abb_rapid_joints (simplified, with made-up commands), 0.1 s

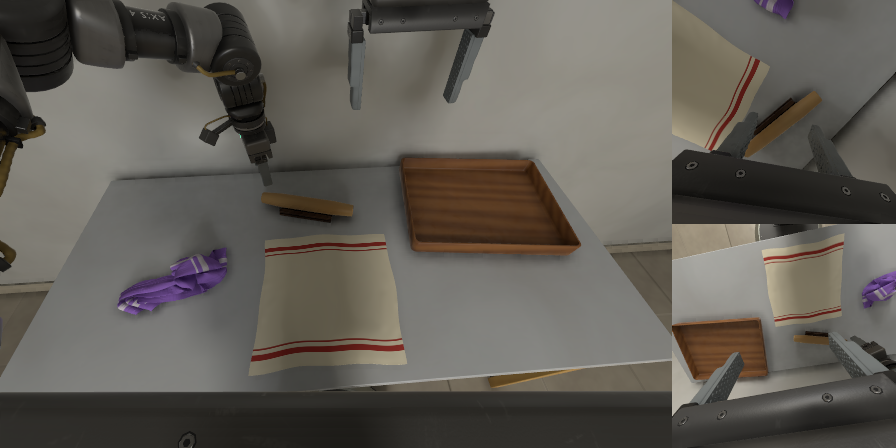R joints 145 10 -113 98 -70 52 -10, 450 -85 489, -1 0 -100, -13 99 0, 110. L joints 110 12 -127 78 -62 26 90, 613 174 210, 0 0 -100, 91 41 0, 66. Torso joints 801. Base. Head 0 54. Camera 124 -1 667, 59 0 -81, 0 -100 0
T_ROB_R: MoveAbsJ [145.2,9.5,-113.0,98.3,-69.7,52.3,-10.3], v10, fine, tool0;
T_ROB_R: g_MoveTo 110.0;
T_ROB_L: MoveAbsJ [109.6,12.0,-127.0,77.6,-61.9,25.5,89.9], v10, fine, tool0;
T_ROB_L: g_MoveTo 66.1;
Set_torso [801.1];
Set_base [0.0,0.0,0.0];
Set_head [-0.1,54.1];

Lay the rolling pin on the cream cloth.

T_ROB_R: MoveAbsJ [145.3,9.8,-112.9,98.5,-69.6,52.2,16.4], v20, fine, tool0;
T_ROB_L: MoveAbsJ [105.5,7.5,-128.0,71.4,-60.2,25.6,79.8], v300, fine, tool0;
Set_base [0.2,0.0,0.0];
Set_head [-0.1,54.0];
